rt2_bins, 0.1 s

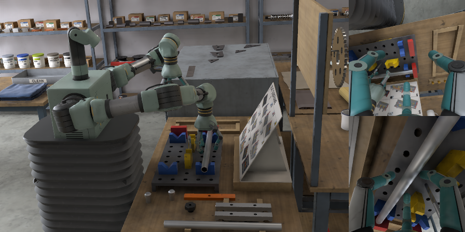R 511 70 87, 0 0 -100, -100 0 0, 63, tips 0 -37 147, 35 20 147, -35 20 146. L 352 252 261, 0 0 -100, -34 94 0, 103, tips 0 60 147, 52 -30 146, -51 -30 147. Base. Camera 659 -1592 867, -15 92 -35, 99 14 -7

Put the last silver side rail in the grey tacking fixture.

0 130 116 135 128 129 118 124 128 129 128 126 127 128 130 127 128 128 128 128 128 128 128 69 128 128 128 128 128 128 128 128 128 128 128 128
